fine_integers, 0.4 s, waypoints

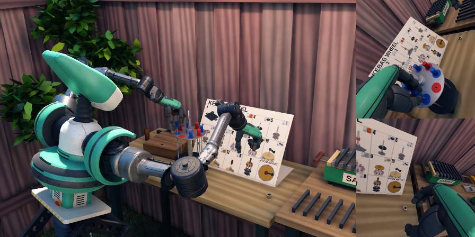R 541 -393 241, 5 16 -99, 94 -34 -1, 45, tips 15 17 124, 24 76 125, 7 77 125, -10 40 66, -21 39 60. L 505 -30 259, 9 -2 -100, -86 50 -9, 7, tips 13 -38 124, 22 -57 126, 6 -62 127, -10 -40 66, -22 -39 59. Base. Camera -529 -1230 888, 61 70 -36, 74 -67 -5
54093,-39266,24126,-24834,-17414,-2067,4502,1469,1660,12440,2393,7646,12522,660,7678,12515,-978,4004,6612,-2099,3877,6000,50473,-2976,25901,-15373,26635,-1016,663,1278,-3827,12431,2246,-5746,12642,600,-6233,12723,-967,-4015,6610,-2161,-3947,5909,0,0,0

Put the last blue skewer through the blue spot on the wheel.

54083,-39261,24142,-24836,-17415,-2070,4453,1478,1636,12442,2362,7624,12565,664,7683,12511,-990,4011,6628,-2084,3917,5982,50478,-2902,24744,-15374,26626,-1022,0,1383,-5106,11980,2159,-5233,12476,577,-5423,12386,-998,-4028,6557,-2131,-3953,5894,-1,-12,2
